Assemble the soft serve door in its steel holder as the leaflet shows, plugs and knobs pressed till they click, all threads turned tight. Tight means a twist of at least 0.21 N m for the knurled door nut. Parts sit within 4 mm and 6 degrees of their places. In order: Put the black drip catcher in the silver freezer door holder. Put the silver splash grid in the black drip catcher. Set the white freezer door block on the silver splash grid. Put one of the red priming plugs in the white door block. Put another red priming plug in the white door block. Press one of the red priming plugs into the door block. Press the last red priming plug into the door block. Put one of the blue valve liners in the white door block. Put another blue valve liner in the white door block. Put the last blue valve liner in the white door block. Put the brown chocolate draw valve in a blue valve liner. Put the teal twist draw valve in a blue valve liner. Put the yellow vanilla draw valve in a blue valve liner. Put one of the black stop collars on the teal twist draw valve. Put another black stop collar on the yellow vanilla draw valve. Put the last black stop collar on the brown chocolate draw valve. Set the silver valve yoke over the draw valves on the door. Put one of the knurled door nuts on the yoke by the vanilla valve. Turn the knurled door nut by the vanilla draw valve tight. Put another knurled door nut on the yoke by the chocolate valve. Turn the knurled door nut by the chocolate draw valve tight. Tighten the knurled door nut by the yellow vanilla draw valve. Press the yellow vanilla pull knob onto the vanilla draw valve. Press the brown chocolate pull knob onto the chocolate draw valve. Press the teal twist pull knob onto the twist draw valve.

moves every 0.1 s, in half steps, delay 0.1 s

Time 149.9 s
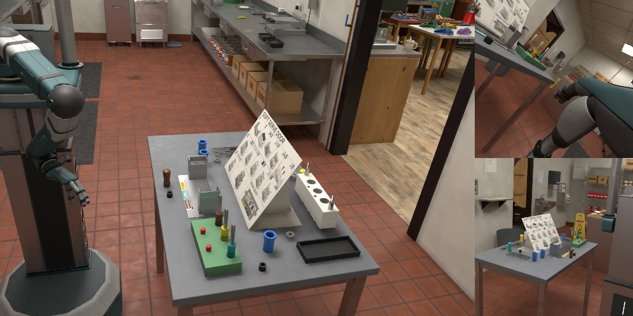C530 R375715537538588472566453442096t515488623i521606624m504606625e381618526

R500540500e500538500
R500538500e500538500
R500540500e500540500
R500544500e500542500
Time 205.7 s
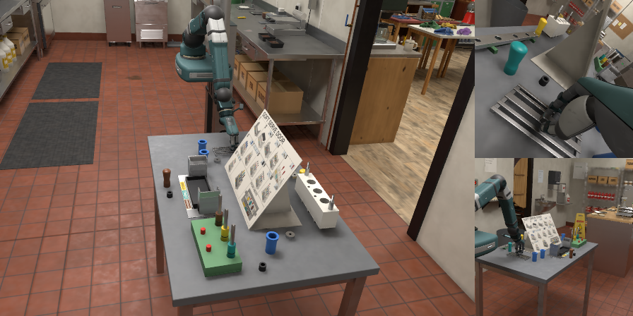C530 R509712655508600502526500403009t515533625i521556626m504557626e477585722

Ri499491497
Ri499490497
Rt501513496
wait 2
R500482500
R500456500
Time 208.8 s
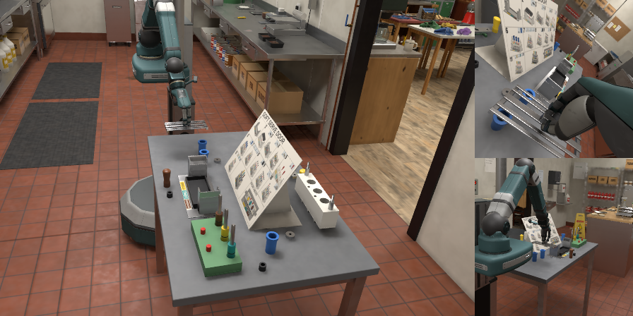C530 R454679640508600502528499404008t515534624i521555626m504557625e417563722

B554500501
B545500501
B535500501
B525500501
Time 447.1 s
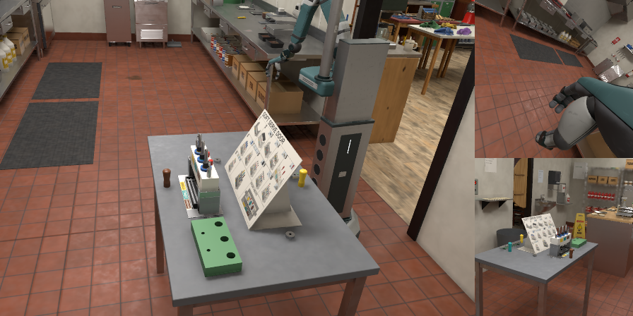C530 R567686843498600501427498569048t515515624i521578625m504578625e612552806

B483501477
R498502500 B487501484
B492501489
B496501494
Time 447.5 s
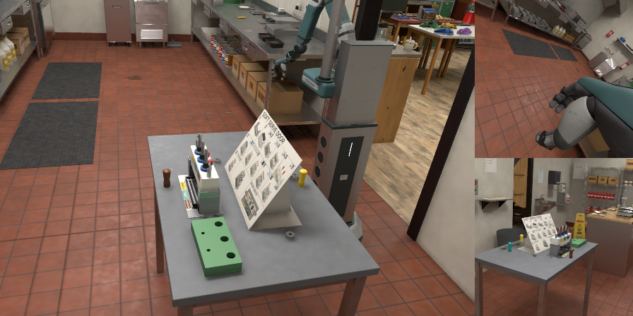C530 R575686842498600501432498573048t515515624i521578625m504578625e619552802

B496501498
B489501498
B480501499
B471501503
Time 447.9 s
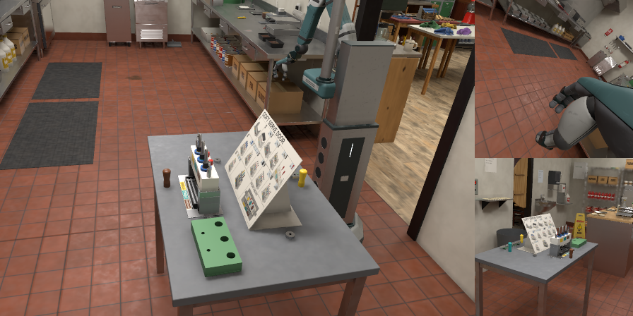C530 R577686840498600501433498574048t515515624i521578625m504578625e620552799

R501500496 B463500507
B456500509
B449500508
B442499508
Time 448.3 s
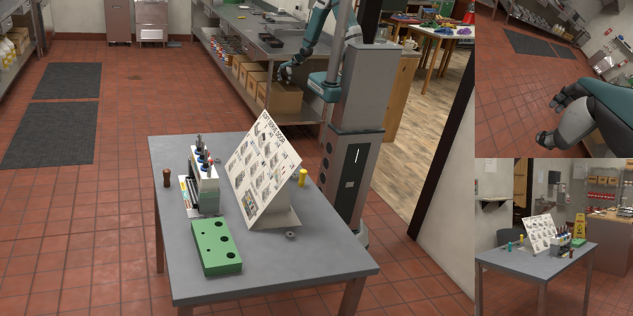C530 R582686824498600501434498575048t515515624i521578625m504578625e625552785

B437499508
B433499506
B430499505
B429498505
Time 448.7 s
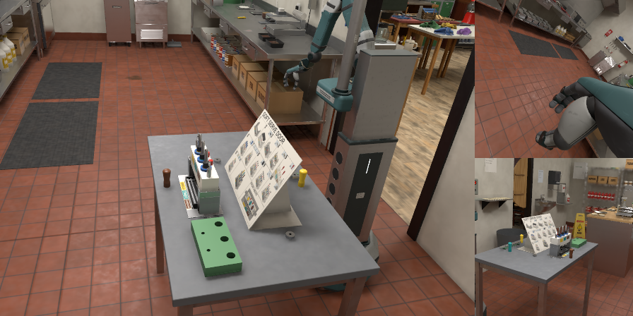C530 R589686798498600501433498574048t515515624i521578625m504578625e631552760

B428498504
B428498502
B430499500
B433499499
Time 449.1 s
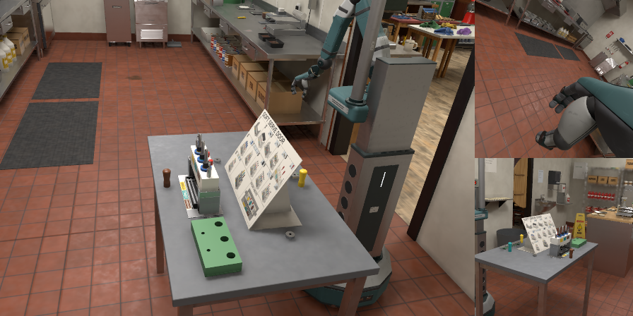C530 R597686768498600501433498574048t515515624i521578625m504578625e639552730

B436499499
B441499499
B448499498
B454499498
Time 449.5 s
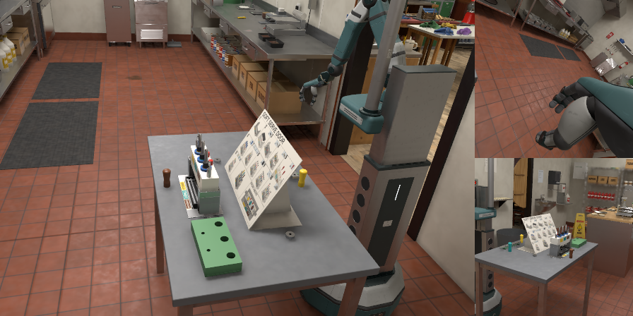C530 R604686742498600501432497574048t515515624i521578625m504578625e647552704

B461499498
B469499498
B478499497
B487499497
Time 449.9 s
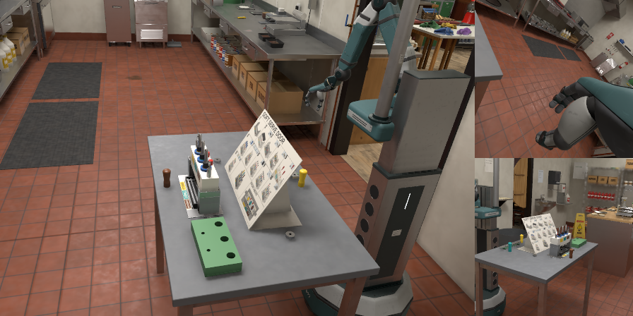C530 R609686727498600501432497574048t515515624i521578625m504578625e652552688

hold
hold
hold
hold
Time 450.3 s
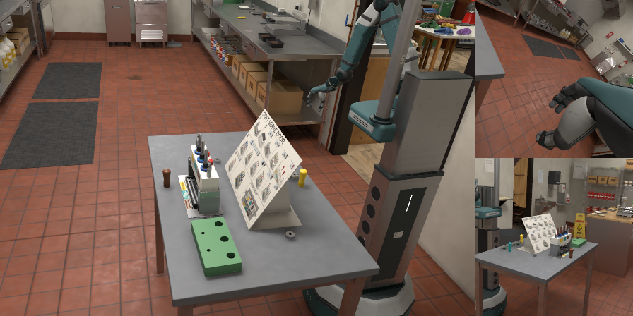C530 R610686726498600501433498574048t515515624i521578625m504578625e653552685

hold
hold
hold
R493504485500496500500 B500500500
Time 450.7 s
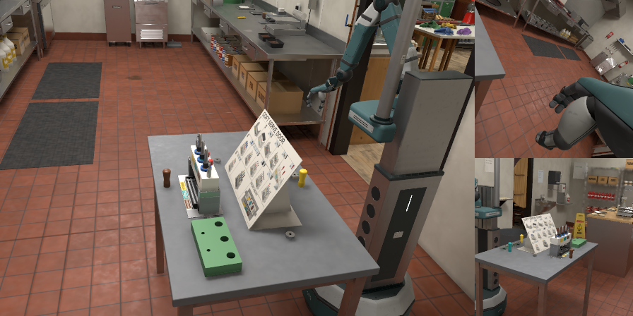C530 R610686726498600501433498574048t515515624i521578625m504578625e653552685

R485506464500490500500
R470512435500480498500
R457514409502470498500
R447516392502464500500
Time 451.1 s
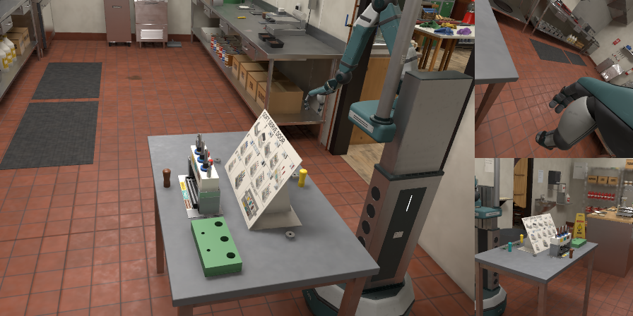C530 R606687716499600501425498567048t515515624i521578625m504578625e651552683

R444518385500464500500
R443518383500462500500
R443518381500460498500
R443518379500460498500
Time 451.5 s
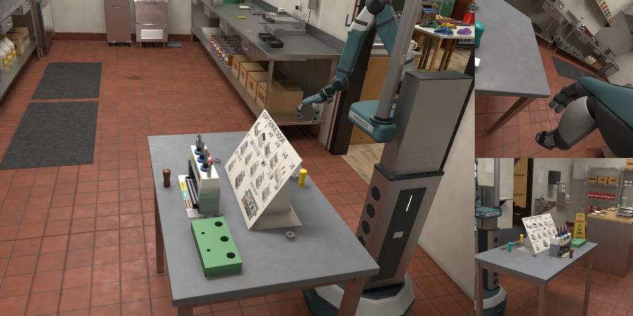C530 R595691694499600502410498544048t515515624i521578625m504578625e643553675

R442518377500462500500
R444518377500462500500
R444518377500462500500
R444518377500464500500
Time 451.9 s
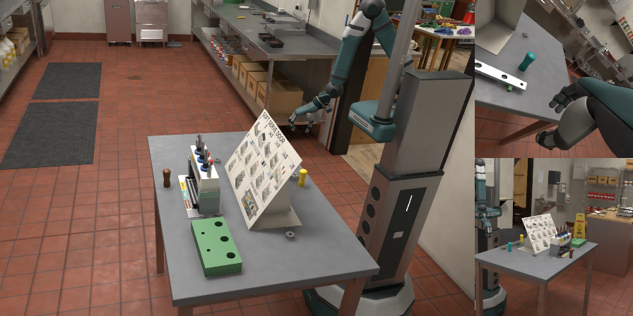C530 R584694670499600503401499517048t515515624i521578625m504578625e634556665

R444518377500464500500
R447518378500466500500
R449520382500470500500
R456522395500474500500
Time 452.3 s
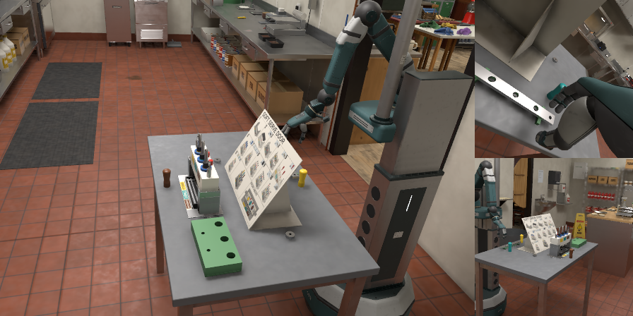C530 R573697646499600504400500492048t515515624i521578625m504578625e627560653

R464524413500480500500
R478524443500488500500
R490522469498494502500
R497514486498498502500
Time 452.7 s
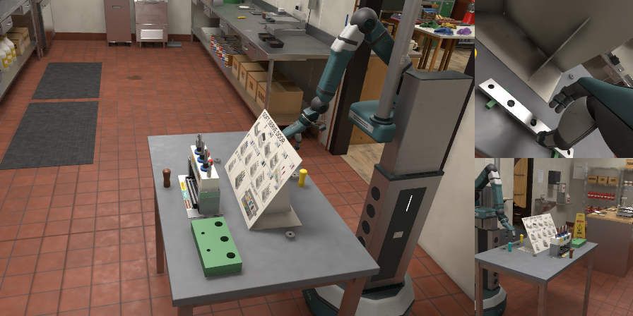C530 R567702632499600504402500479048t515515624i521578625m504578625e622566644

hold
R499502496
hold
R500504500
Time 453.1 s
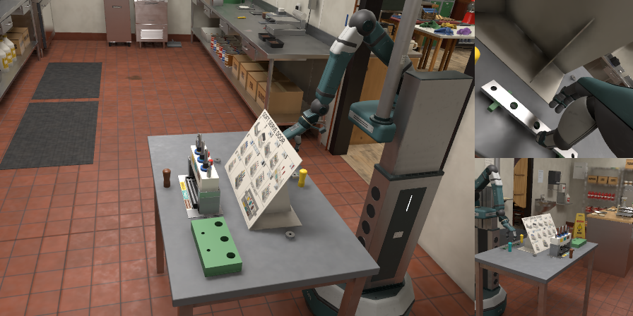C530 R567703630499600504402499479048t515515624i521578625m504578625e621567643

R500516500
R500530500t500504500i500496500m500496500
R500542500t500506500m500498500
R500546500t500504500i500496500m500496500
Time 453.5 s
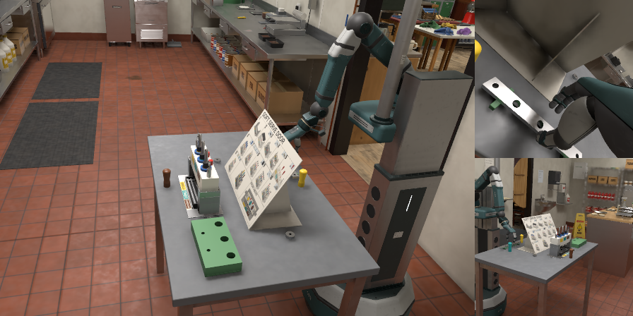C530 R567707630499600504402499479044t515517624i521576626m504576625e619570642

R502538500t500505500i500497500m500498500
R502526500t500501500i500499500m500498500
R502514500t500506499i500495499m500498499
Rt500499500i500501500m500499500
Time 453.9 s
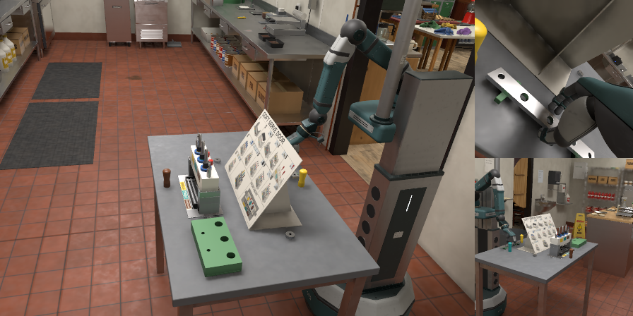C530 R567714630499600504402499479037t515522624i521573625m504574625e614576641

R500502502i500501500
Rt500502501i500496501m500496501
Ri500495500
Rt500504500i500494500m500495500
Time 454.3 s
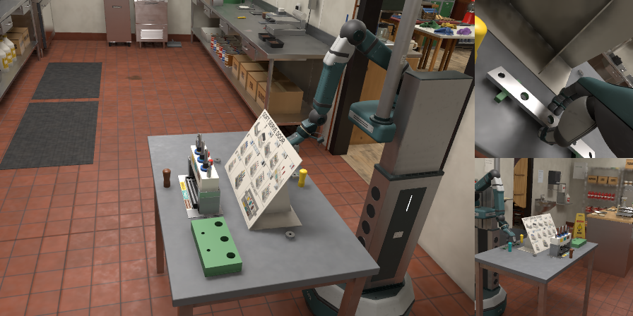C530 R567714630498600504402499479033t515523624i521570626m504571625e614576641

Rt500505500i500493500m500494500
Rt499500500m500495500
Rt500499500i500494500m500495500
Ri500499500m500494500
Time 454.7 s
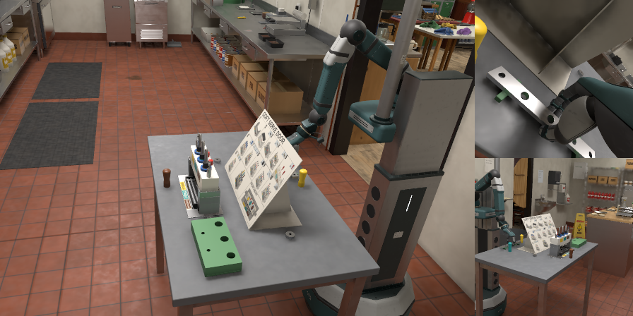C530 R567714630498600504402499479025t515525625i521564626m504565626e614576641

Ri500500499
Rt500505499i500495499m500499499
Rt501514497i500490497m500498498
Rt501521495i499487496m500495497
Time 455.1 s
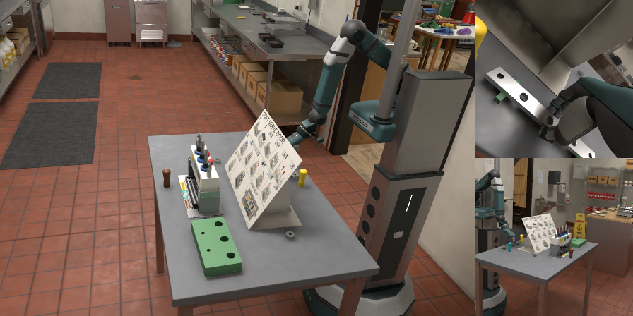C530 R567714630498600504402499479023t515524625i521561626m504562626e614576641

Rt502522494i499486495m500494497
Rm500493497
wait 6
R502502500
hold
hold
hold
R501482504
R500458510500502500500
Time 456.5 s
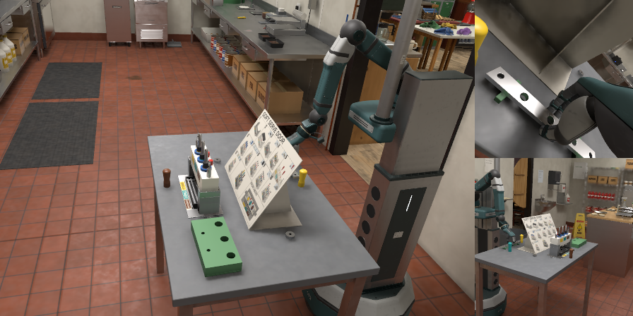C530 R567714630498600504402499479021t515526624i521561626m504562625e614576641

R498426531500508500500
R498400549500512500500
R498384562500514500500
R499378567500516500500
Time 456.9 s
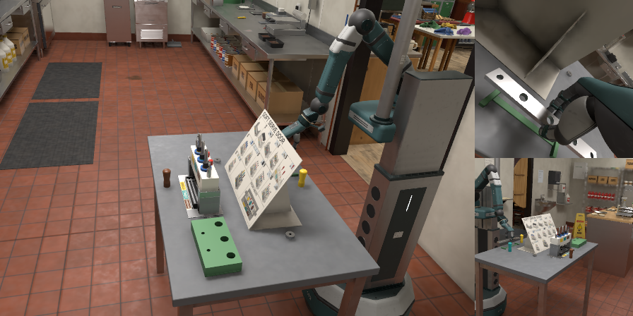C530 R566700636499600504401499484021t515526625i521561626m504562625e623564646

R498378570500516500500
R498380568500516500500
R499392564500514500500
R499408555500512500500i499485495m501494498
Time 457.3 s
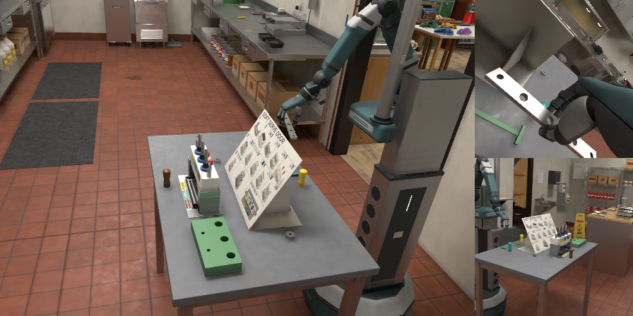C530 R566674649498600503400499495021t515526625i521561626m504562625e644549653

R498434541500508500500
R497460527500506500500
R499482515
R499494506
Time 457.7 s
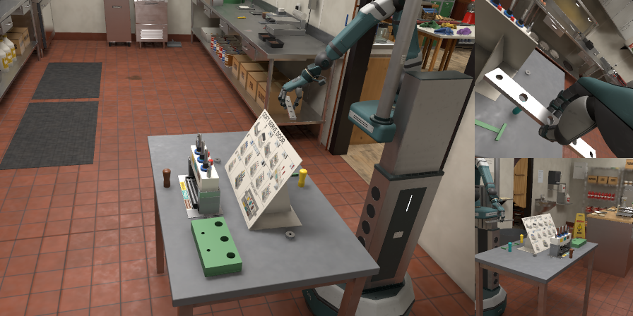C530 R566660657498600504400498502021t515526625i522561626m505562625e656544655

hold
hold
hold
hold
B502500500
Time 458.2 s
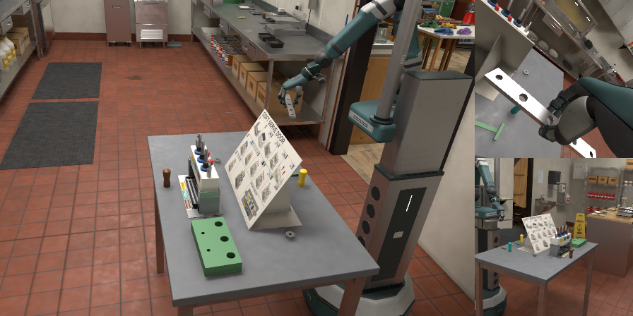C530 R566659658498600504400498503021t515526625i522561626m505562625e656544655

B508500500
B517500501
B526500501
B535500502
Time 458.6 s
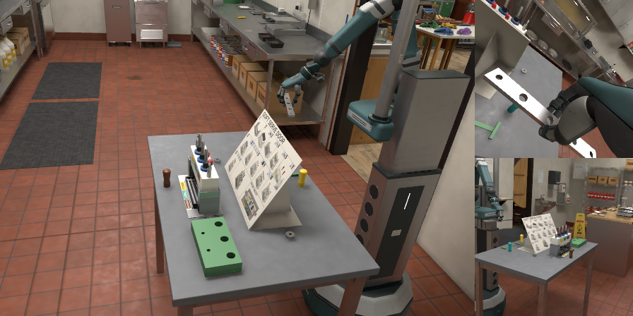C530 R564659663498600504400498503021t515526625i522561626m505562625e655544658

B543500502
B550500503
B556500503
B562500502
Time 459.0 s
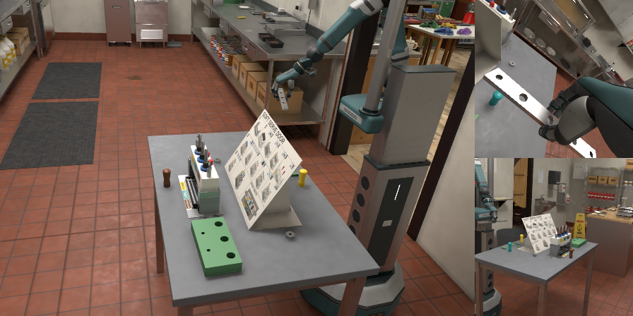C530 R559659680498600504400498502021t515526625i522561626m505562625e651544675

B566500502
B569500502
B571500503
B572500503
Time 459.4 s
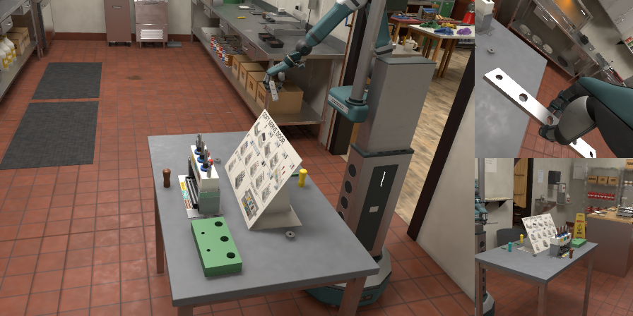C530 R551659707498600504400498502021t515526625i522561626m505562625e643544701

B571500503
B570500502
B567500502
B563500502
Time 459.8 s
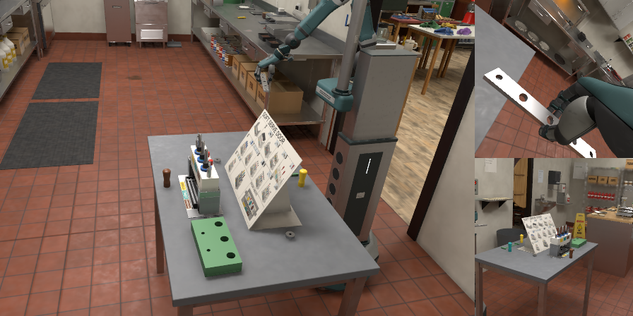C530 R542659735498600504400498501021t515526625i522561626m505562625e634544729

B558500502
B552500502
B545500502
B537500501
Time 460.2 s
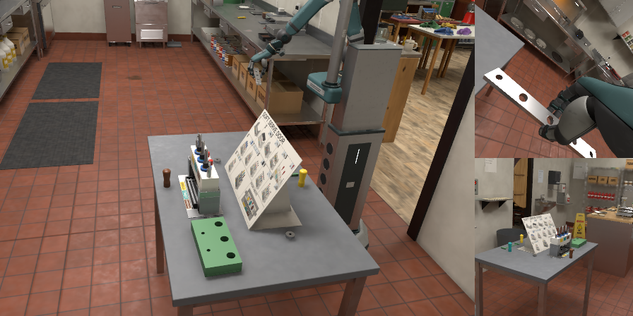C530 R534659757498600504400498501021t515526625i522561626m505562625e626544753

B528500501
B519500500
B510500500
B505500501
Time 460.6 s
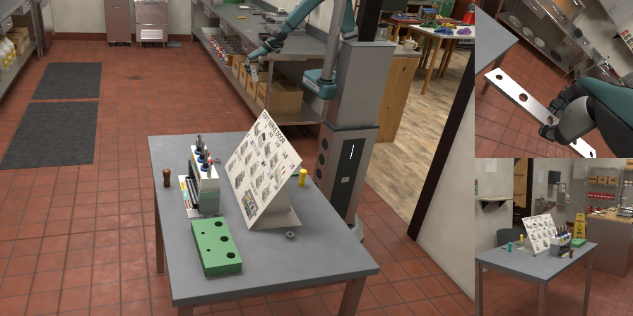C530 R531659767498600504400498500021t515526625i522561626m505562625e622544765

B505500505
B509500512
B514501521
B519501529
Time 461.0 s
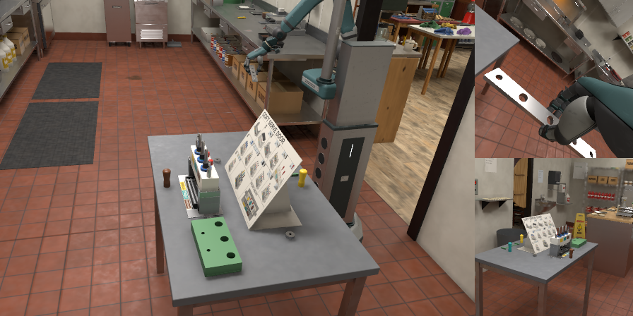C530 R530659767498600504400498498021t515526625i522561626m505562625e621544767

B523501535
R500500498 B528501542
B533502549
R500502500 B537502555
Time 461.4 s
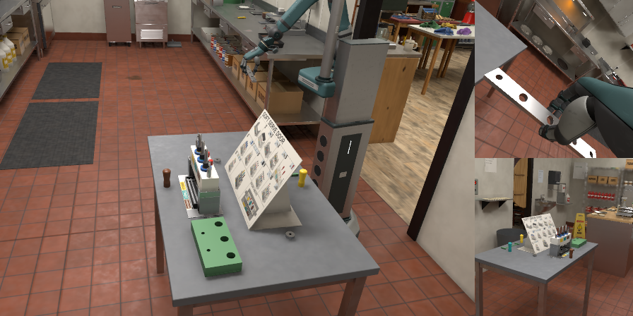C530 R525659762498600503401498487021t515526625i522561626m505562625e616544773

Rt503521494i499484494m500495498 B540503559
B544503564
B548503568
B550504572
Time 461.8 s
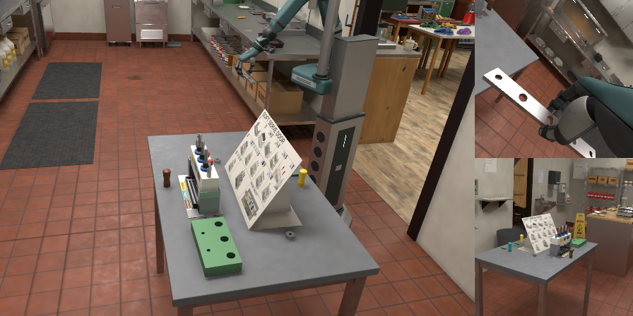C530 R518659755497600503405498469021t515526625i522560626m505562625e606544782

B552504577
R501500496 B554504579
B556505581
B557505585
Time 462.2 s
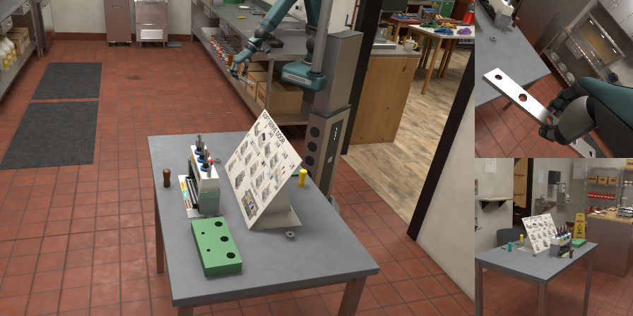C530 R512659744497600502415498448021t515526625i522560626m505562625e592544790

B558505584
B558505583
B558505584
B557505584
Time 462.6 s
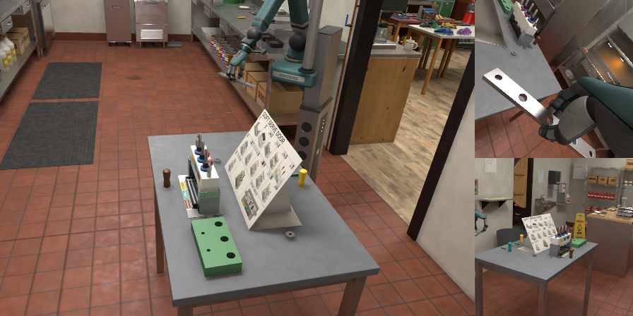C530 R507659731496600501431498428021t515526625i522560626m505562625e573544796

B556505583
B555505580
B553504577
B551504573
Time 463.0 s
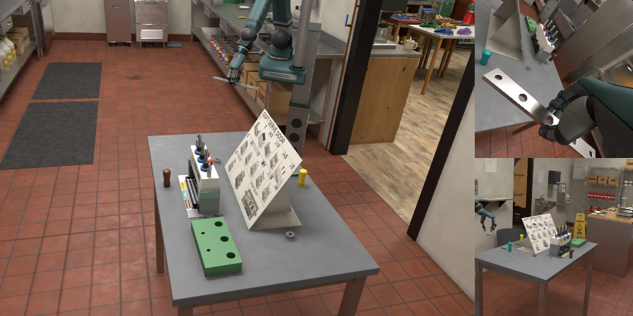C530 R507659718496600500451498413021t515526625i522560626m505562625e554544797

B548504570
B545504567
B542503561
Rt504521494 B538503554
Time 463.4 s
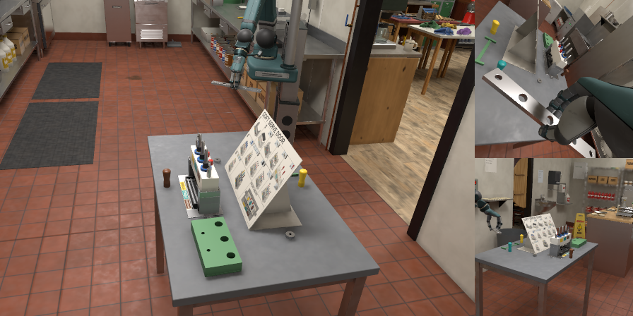C530 R509659706496600500470498405021t515526625i522560626m505562625e538544794

B534502548
R500502500 B530502541
B526502535
B521501528
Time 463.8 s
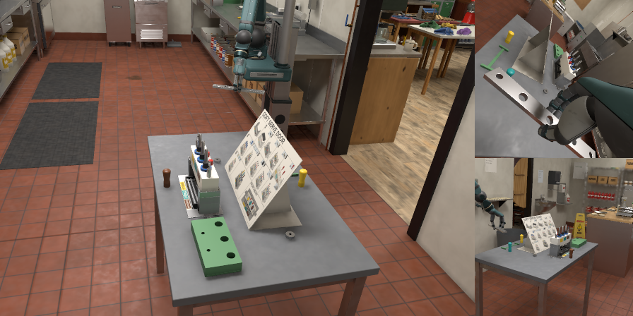C530 R511659699496600499485498401021t516525625i522560626m505562625e527544789

R501500502 B516501520
B511501514
R499500502 B507501509
hold
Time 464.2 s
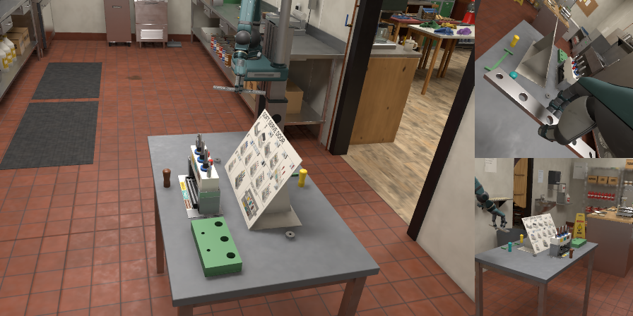C530 R512659696496600499490498400021t516525625i522560626m505562625e522544786

hold
hold
hold
hold
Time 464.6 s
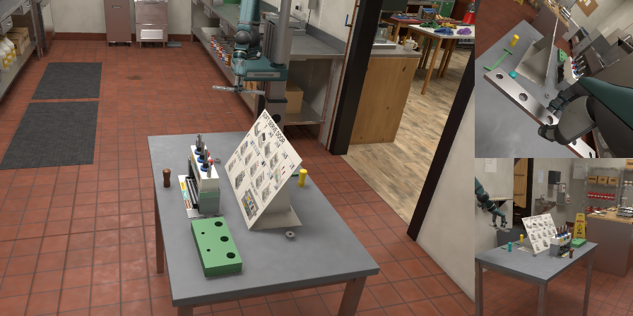C530 R511659696496600499490498400021t516525625i522560626m505562625e521544786

R500500500
Ri498483493m500496499
hold
hold
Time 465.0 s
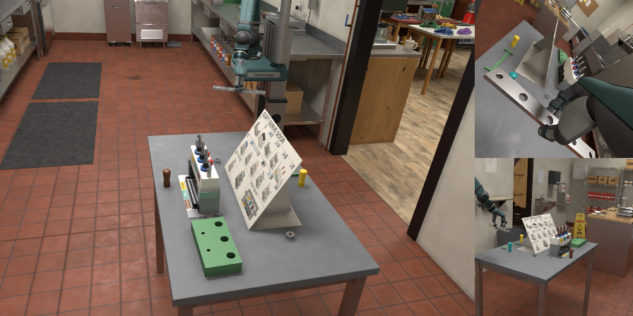C530 R512659696496600499491498400021t516525625i522560626m505562626e521544786

B500500500
B503500500
B508500500
B515500499
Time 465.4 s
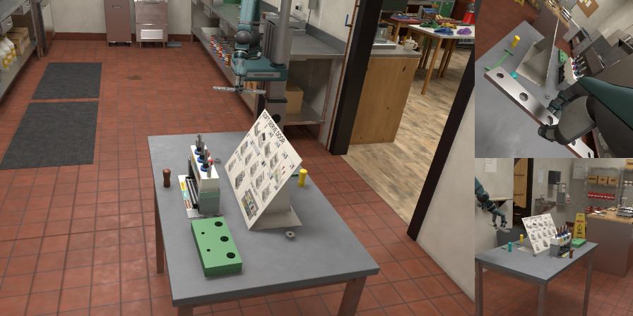C530 R512659696496600499491498400021t516525625i522560626m505562626e521544786

B522500497
B529500495
B536499494
B542499494
